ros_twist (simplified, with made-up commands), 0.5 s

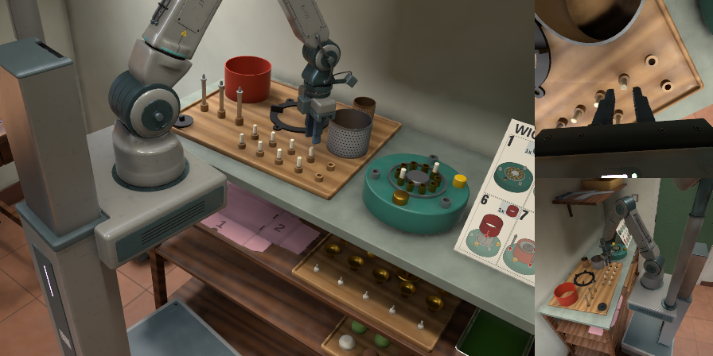R 470 -114 88, 1 0 -100, -36 -93 0, 25. Base. Camera -450 -823 786, 59 55 -59, 71 -71 4

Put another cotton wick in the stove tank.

twist: {linear: {x: 0.000, y: 0.000, z: -0.038}, angular: {x: 0.00, y: 0.02, z: 0.00}}
gripper: {position: 0.025}
cmd_vel: {linear: {x: 0.000, y: 0.000}, angular: {z: 0.000}}
